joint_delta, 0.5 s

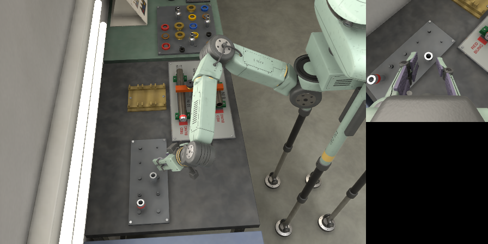R joints 14 116 -101 101 -97 99 -51, 747 192 87, 44 -43 -79, -72 -69 -3, 44. Torso joints 618. Base. Camera 717 838 1165, -3 -60 -80, -100 6 -1

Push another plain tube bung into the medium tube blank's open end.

R427484459431444475418500 B500500500
